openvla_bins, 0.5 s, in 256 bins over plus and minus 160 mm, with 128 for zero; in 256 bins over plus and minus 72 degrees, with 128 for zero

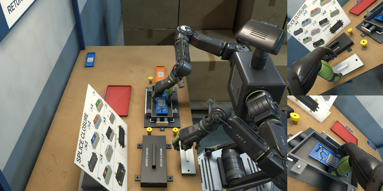R 94 30 1486, 3 78 63, -100 1 4, 33, tips 15 14 124, 15 80 125, 6 44 71, -10 40 64, -21 39 58. L 181 212 1184, 3 77 63, 100 0 -4, 61, tips 15 -9 125, 24 -85 126, 7 -85 125, -10 -40 66, -21 -39 60. Base. Camera 996, -2 -78 -63

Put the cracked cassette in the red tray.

127 98 105 128 128 128 48 127 129 128 128 128 128 128 128 125 128 128 125 128 128 126 128 128 128 128 128 128 161 128 128 128 128 128 128 128 128 128 128 128 128 128 128 128 128 128 128
